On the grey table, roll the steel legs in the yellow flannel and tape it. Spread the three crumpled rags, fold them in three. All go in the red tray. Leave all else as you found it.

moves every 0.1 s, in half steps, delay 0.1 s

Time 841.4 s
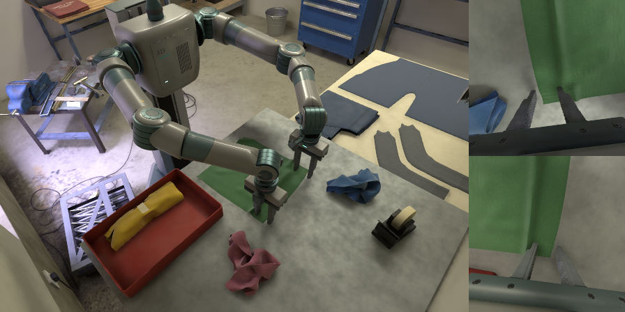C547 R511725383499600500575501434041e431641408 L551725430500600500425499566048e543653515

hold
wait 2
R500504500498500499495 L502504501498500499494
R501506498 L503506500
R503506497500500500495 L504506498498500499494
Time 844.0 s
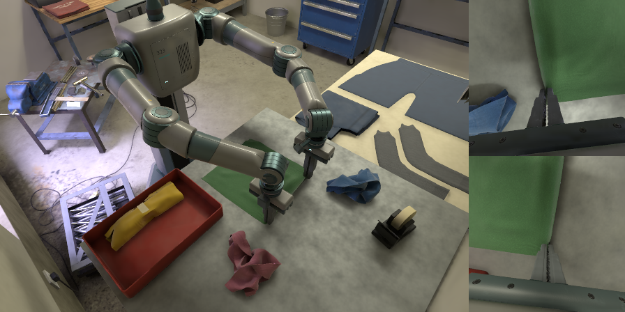C547 R515725380500600500575500434003e437643412 L555725427500600500425500566005e539653510

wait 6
R497498503 L500496503
R497490503498500499500 L499488504498500499500
R496480505498500496500 L496480505497500497495
R492470507497500495500 L494472508495500496500
R488462511495500493500 L490466510494500495500
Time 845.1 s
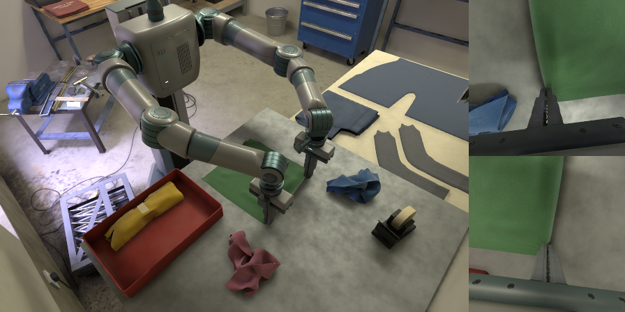C547 R515724380500600499576499434003e434641410 L555723427501600499425501566003e541652513

R484460513493500492500 L488464511493500492500
R482460516493500492500 L486464514492500491500
R481460518492502491500 L482464516492500491500
R474458523490502490500 L477464522490500490500
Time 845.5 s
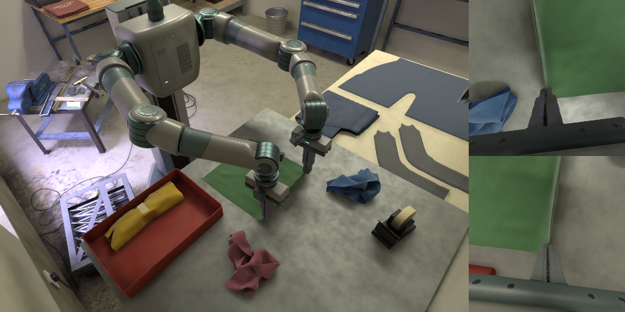C547 R512717382505600495575493435003e426635406 L553718428505600495425507566003e546649518

R469458529490502487500 L472462526489500488500
R461460536488500486500 L467464532487500487500
R456464539487500484500 L461468536487502484500
R451472545485500483500 L456474542485502483500
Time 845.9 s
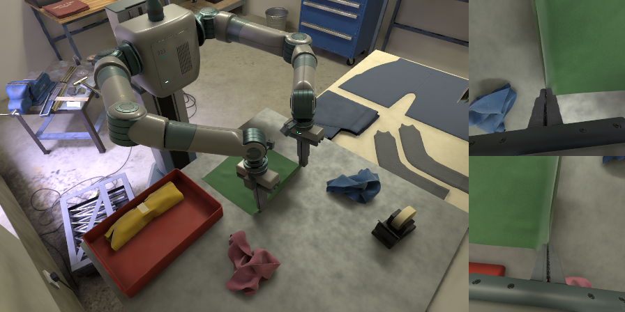C547 R508711386511599489574485435003e417630402 L549712432511599489426515565003e550646524

R448478548485500480500 L452480544484502482500
R447488550483500479500 L451486545482500481500
R444494550482500478500 L451494545481500479500
R447506547482500478500e439494487 L453504542482500478500
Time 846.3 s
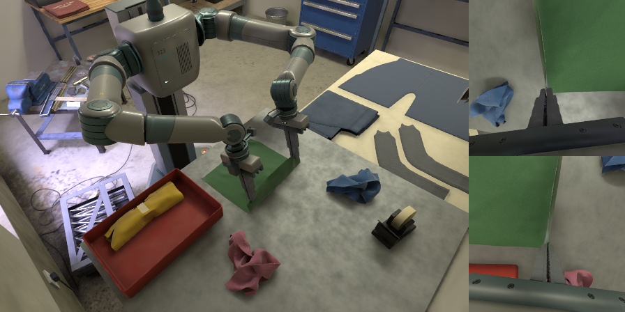C547 R500707393522596480572470437003e402625398 L542709438522596480428529563003e555644532

R451512545482502478500 L455512541482500478500
R456522542482502478500 L460520537482500478500
R461526536483502479500 L465524534481502479500
R468530531482500481500 L473526527482502481500
